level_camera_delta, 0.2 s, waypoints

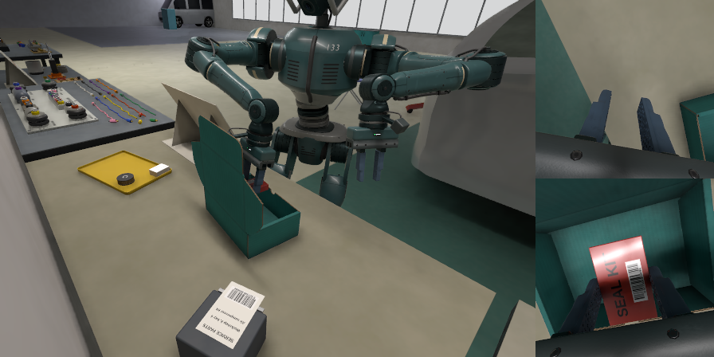R -36 429 693, -16 98 -11, -56 1 83, 54. L 261 352 622, 4 97 -23, -99 2 -12, 32. Base. Camera 554, 2 51 86, 100 -3 0

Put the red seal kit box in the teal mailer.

R503502484500499503497 L500499500 B500500500
